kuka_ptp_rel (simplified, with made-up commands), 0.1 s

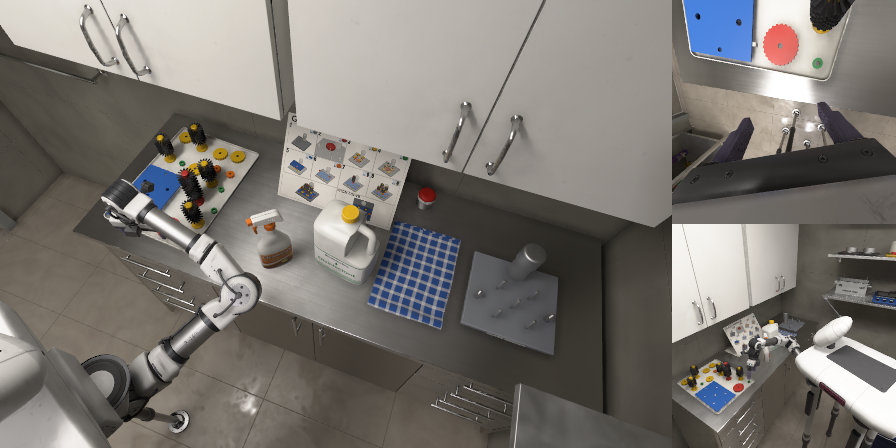R joints 15 103 -62 112 -68 98 63, 526 319 161, -2 20 -98, 66 -73 -16, 90. Torso joints 575. Base. Camera 459 -445 1124, 41 34 -85, 67 -74 3

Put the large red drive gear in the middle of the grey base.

PTP_REL {A1 -3.44, A2 0.48, A3 -2.84, A4 -5.23, A5 -1.20, A6 1.13, A7 -3.78}
